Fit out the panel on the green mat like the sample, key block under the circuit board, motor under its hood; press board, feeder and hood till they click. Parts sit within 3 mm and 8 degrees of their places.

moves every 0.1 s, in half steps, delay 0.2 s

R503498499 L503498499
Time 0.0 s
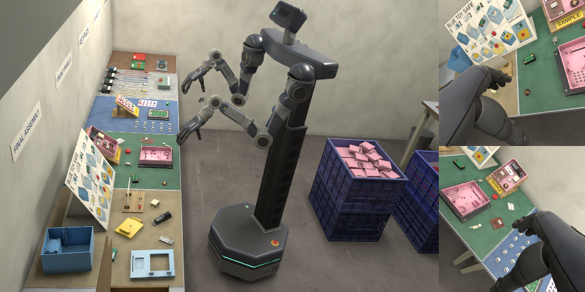C532 R493733763500600500410500457096t515488623i521606624m504606625r487607622l472604602e563742779 L493756666500600500590500543096t515512623i521394624m504394625r487393622l472396602e585740661

hold
L498494499501502503500
L490486498503506504500e490496489
L480476495505508504500e480492477
L476470491504510506500e475488468
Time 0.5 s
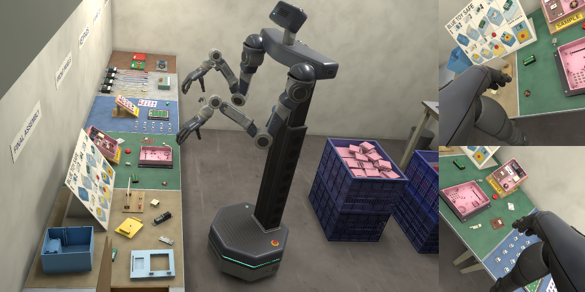C532 R493733763500600500410500457096t515488623i521606624m504606625r487607622l472604602e563742779 L492755666499600500591500542096t515512623i521394624m504394625r487393622l472396602e585740661

L473466487503514508500e476486462
L472462480505516509500e474482452
L472460474503516508500e476478442
L478462463501518507500e480474433
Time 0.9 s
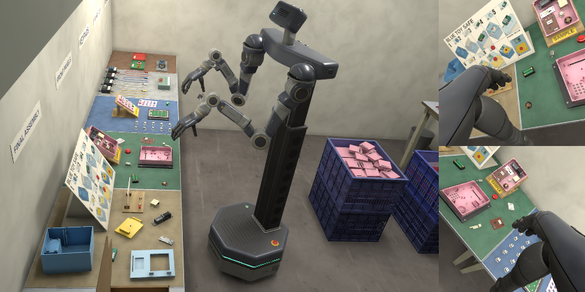C532 R493733763500600500410500457096t515488623i521606624m504606625r487607622l472604602e563742780 L486749664495600503594504533096t515512623i521394624m504394625r487393622l472396602e580738655

L485468456498518504500e488472426
L493478448497516501500e494470422
L502486444496514500500e503470422
L511496439496512498500e513470425
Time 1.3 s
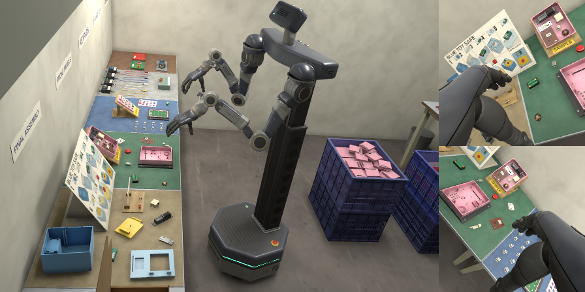C532 R493733763500600500410500457096t515488623i521606624m504606625r487607622l472604602e563742779 L481741656492600504598507520096t515512623i521394624m504394625r487393622l472396602e576732641

L517502440496510494500e518468429
L521506441497508492500e520470439
L524510449497506492500e522474448
L522510457498504495500e521478459
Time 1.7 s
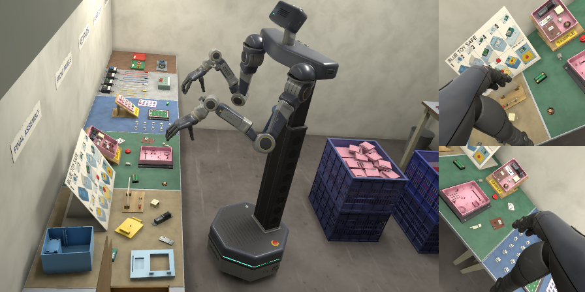C532 R493733763500600500410500457096t515488623i521606624m504606625r487607622l472604602e563742779 L483741642495600501599505512096t515512623i521394624m504394625r487393622l472396602e578725624

L519508469498502495500e515484472
L512504484e508490484
L507502494
hold
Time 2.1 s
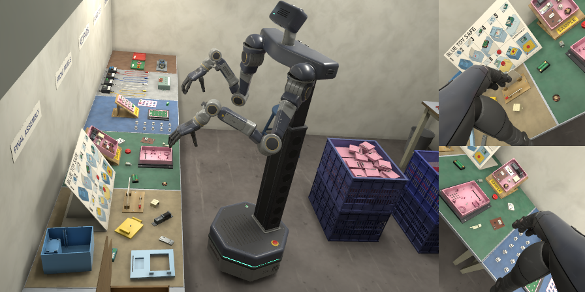C532 R493733763500600500410500457096t515488623i521606624m504606625r487607622l472604602e563741779 L487743634500600500600500509096t515512623i521394624m504394625r487393622l472396602e583721615

L502498501
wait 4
L504498500
hold
hold
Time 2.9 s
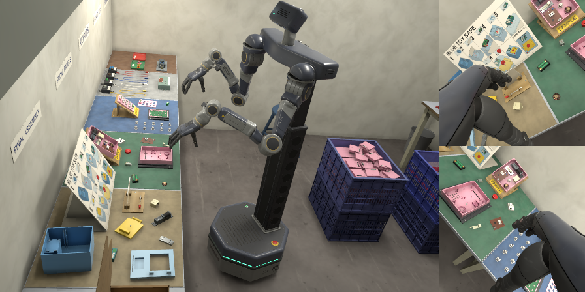C532 R493733763500600500410500457096t515488623i521606624m504606625r487607622l472604602e563742779 L487743634500600500600500509096t515512623i521394624m504394625r487393622l472396602e583720614

hold
B502501498
B508505493
B518510486
